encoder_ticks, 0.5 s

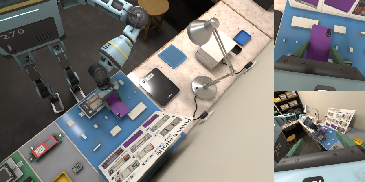R joints 37 52 15 128 -64 75 -23, 376 -241 396, 29 92 -27, 95 -31 -2, 110. L joints 94 45 -105 112 -146 73 93, 519 231 57, 57 14 -81, 19 -98 -4, 75. Torso joints 478. Base. Camera 810 57 1027, -28 29 -91, 50 86 12
2473,2637,2219,3499,1320,2896,1788,110,3117,2558,853,3326,387,2877,3111,75,478,0,0,2048

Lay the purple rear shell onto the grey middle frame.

2472,2636,2219,3499,1320,2896,1787,110,3060,2407,930,3249,466,3168,3435,72,478,0,0,2048
